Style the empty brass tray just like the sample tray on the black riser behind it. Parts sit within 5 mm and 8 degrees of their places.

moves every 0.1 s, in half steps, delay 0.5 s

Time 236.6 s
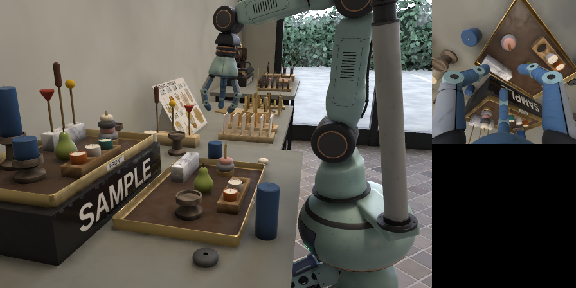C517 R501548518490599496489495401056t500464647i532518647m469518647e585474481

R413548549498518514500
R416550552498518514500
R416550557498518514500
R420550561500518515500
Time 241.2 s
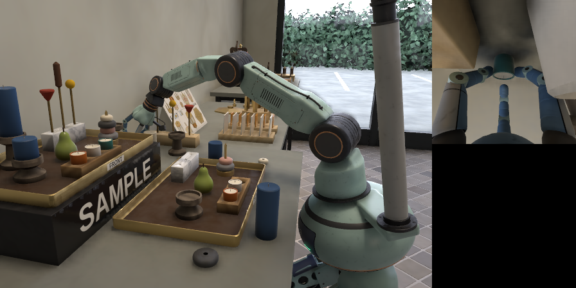C517 R414597596445583514440472425035t500472646i522515646m482511645e514523535

R502474501t500509497i495486496m496502502
R502448496500498500500i495488496m499500500
R511424481500494500500t500509497
R521414463500492500500
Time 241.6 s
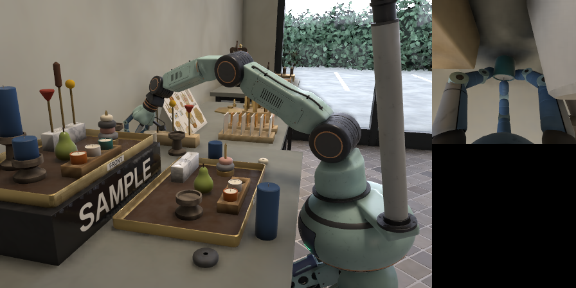C517 R414597596445583514440472425025t500473646i519516645m491505640e514523535

R532418442501490498500i493488496
R540432424499488497500t500510497i491487495m502499499
R546450411498486499500m503499499
R550466406498484499500t500512496i489486494m504498498
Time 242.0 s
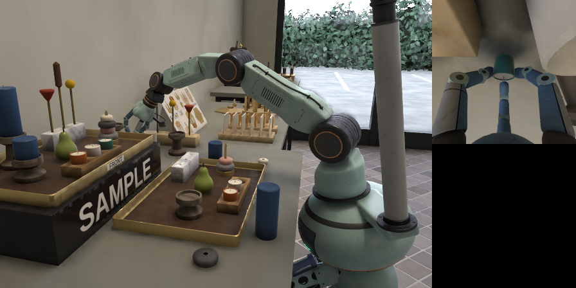C517 R414592596445582513440472425029t500473646i522514646m488507642e515521535

R553482405499484497500
R552498403499484497500t500511496i490486494m501499500
R549524408500484500500i491487495m499501501
R545550417500486500500t500510496i492488495m498501501
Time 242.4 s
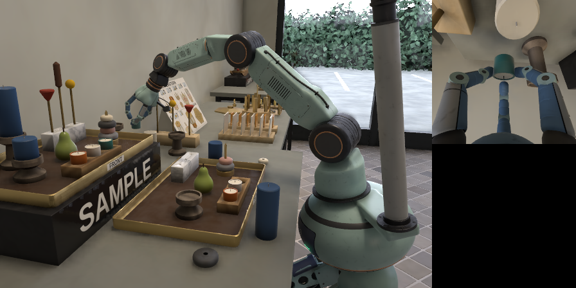C517 R420575584445583510446473421029t500473646i523514646m488507642e523506526

R533576440499488497500t500509497i493488496m497501501
R520592459499490497500t500508497m497501501
R512588479498492499500m498501501
R507572490t500509497
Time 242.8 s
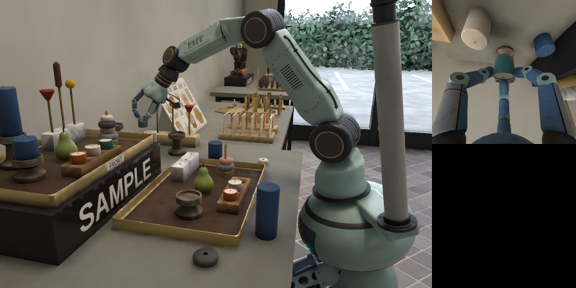C517 R431570563444583503455473415026t500473646i522514646m492505640e534492513

R503548497t500511496i492488495m501500500
R500528500i491488495m502499499
R500514500
hold
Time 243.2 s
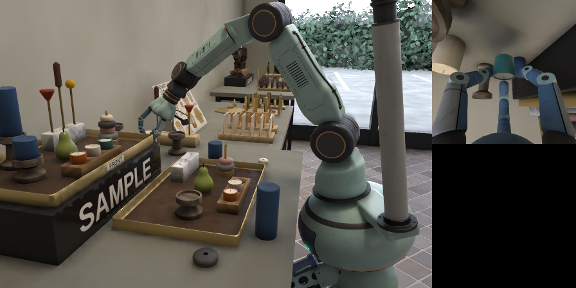C517 R439585549444583498463473411028t500473646i523514646m489506642e536489509

Rt500510497
hold
Rt500507497i492492496
Rt500503499i498497499
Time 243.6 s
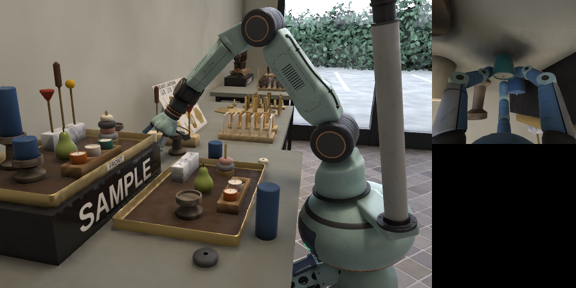C517 R440597548444583496464472411028t500472646i523513646m489506642e532492511

Rt500499500i501500500m499501500
Rt500497500i503501500m497502500
Rt500495500i504502500m495503501
Rt500491500i508503500m485508503
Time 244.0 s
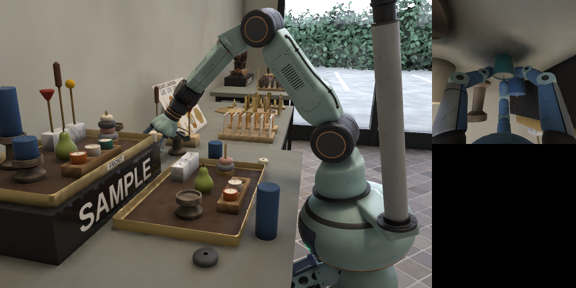C517 R440597548444583496464472411028t500472646i523513646m490506641e532493511

Rt500495500i506503500m484509504
Rt500498500i503501500m487508504
Rt500501500m492505502
hold
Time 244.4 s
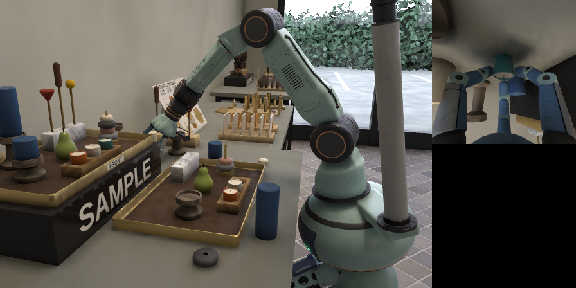C517 R440597548444583497464472411031t500471646i524515646m489506641e532493511

hold
R500476500
R500454500501500498500
R503460497501500487500
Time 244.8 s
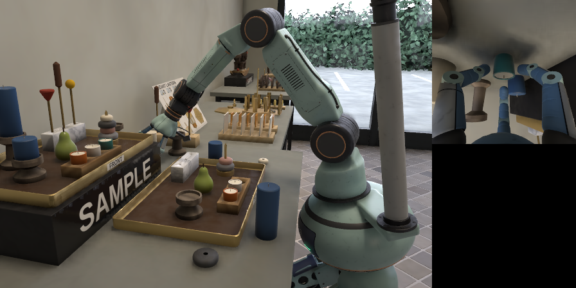C517 R440597548444583497464472411052t500464646i531518646m474515645e532493511

R505480498501502474500
R504494502500502465500
R501498503502502461500
R499500502502502461500
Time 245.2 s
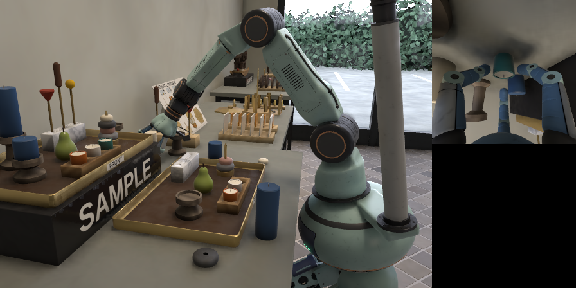C517 R440596548444583497464472411054t500465646i531518646m470517646e533492511

R500500500504502462500
R500500500503502464500
R498500499501502468500
R497502501501502472500
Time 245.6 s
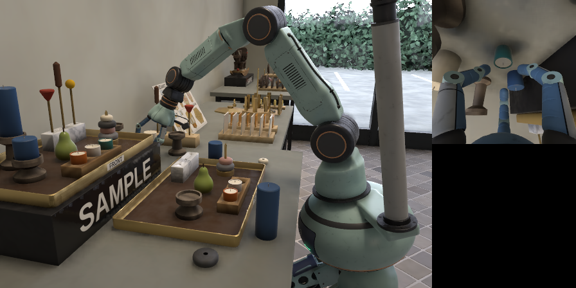C517 R441590548458591497460479411054t500465646i531518646m470517646e532492510

R500502500501502478500
hold
R500500500499500497500
hold
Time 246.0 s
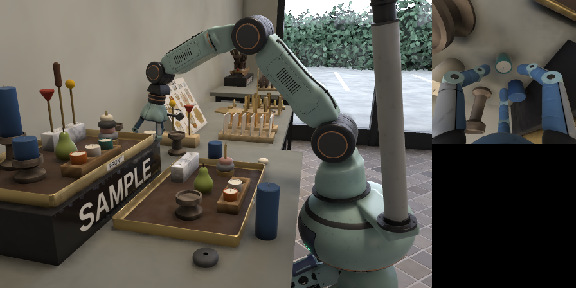C517 R442590548485599500454493411054t500465646i531518646m470517646e524499511

hold
hold
hold
R502520501t500503500i497498500m502499500
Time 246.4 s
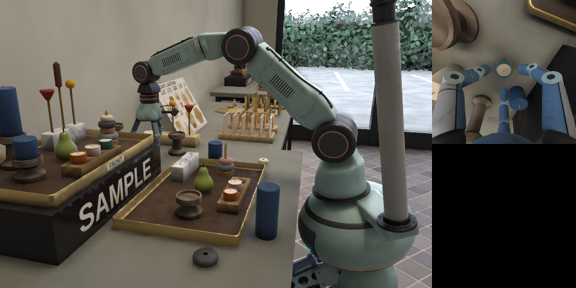C517 R442590548501600501453501412054t500465646i531518646m470517646e518505513

R503540503t500504499i495497499m504498499
R501544503t500503500i498499500m502499500
R500534500t500505499i494497498m506497499
R501518498t500499501i500500501m499501501
R500506500t500504499i494497499m505497499
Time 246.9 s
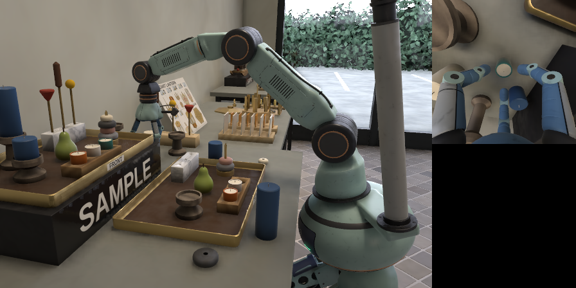C517 R442590548501600500453500412054t500465646i531518646m470517646e518505513

Rt500498501i502501501m498501501
hold
Rt500503501i497498501m502498501
Rt500505500i496498500
